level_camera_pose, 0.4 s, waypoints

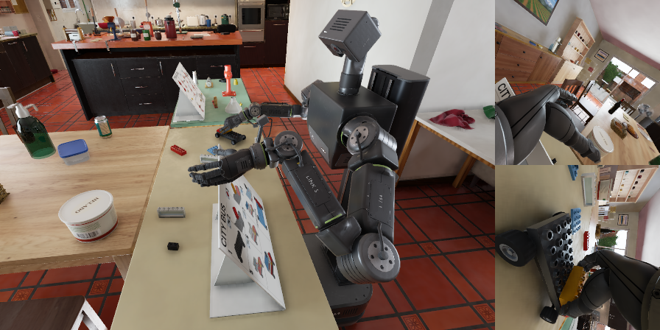R -124 619 1301, -58 66 48, -67 -4 -74, 58, tips 10 3 104, 19 73 105, 4 74 105, -8 36 47, -18 35 43. L -106 330 519, -87 23 44, 45 -1 89, 81, tips 13 10 103, 18 -89 104, 3 -89 105, -11 -90 102, -24 -88 86. Base. Camera 1425, 0 55 83, 100 1 0
R469655575442566548433496426058t500500500i500500500m500500500r500500500l500500500 L474582380413523544545499589081t500500500i500500500m500500500r500500500l500500500 B500500500

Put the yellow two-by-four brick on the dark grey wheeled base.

R469658575443566548433496426043t508534495i499484499m500483497r500499501l500499501 L473582380413523544545499589081
